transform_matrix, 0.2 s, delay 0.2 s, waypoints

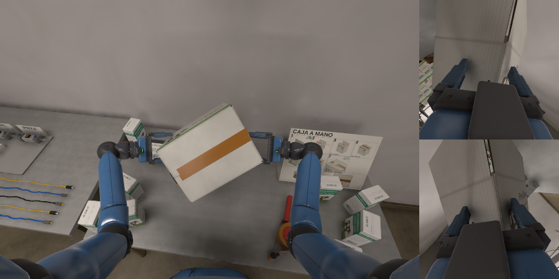R 583 -165 328, 31 91 -26, -65 0 -76, 94. L 582 165 325, 30 -91 -28, 64 -2 76, 94. Base. Head 0 52. Camera 106 0 975, 62 0 -78, 0 -100 0
right matrix: 0.698 -0.645 0.310 0.583 -0.404 0.002 0.915 -0.165 -0.591 -0.764 -0.260 0.328; gripper: 0.094
left matrix: 0.704 0.644 0.300 0.582 0.409 -0.022 -0.912 0.165 -0.581 0.765 -0.279 0.325; gripper: 0.094
base: 0.000 0.000 0.000
head: 0.001 0.900

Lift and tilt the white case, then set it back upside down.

right matrix: 0.285 -0.935 0.211 0.566 -0.567 0.013 0.823 -0.194 -0.773 -0.355 -0.527 0.285
left matrix: 0.310 0.934 0.181 0.574 0.558 -0.025 -0.829 0.129 -0.770 0.358 -0.529 0.284
base: 0.000 0.000 0.001
